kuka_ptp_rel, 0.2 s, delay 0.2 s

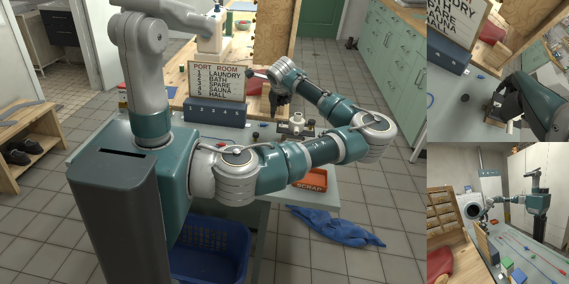R joints 92 59 -83 105 64 -76 55, 593 -231 1026, 1 1 -100, 99 -12 1, 21, tips 14 22 124, 15 72 125, 6 44 74, -10 40 65, -22 40 58. Torso joints 661. Base. Camera -380 -223 1558, 80 18 -58, 22 -97 0

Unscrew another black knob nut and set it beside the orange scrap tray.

PTP_REL {A1 0.58, A2 1.23, A3 0.69, A4 -1.88, A5 -0.97, A6 -3.34, A7 3.00}
GRIP(20.9)
SET_little({little_x 0.1, little_y -1.0, little_z 0.5})
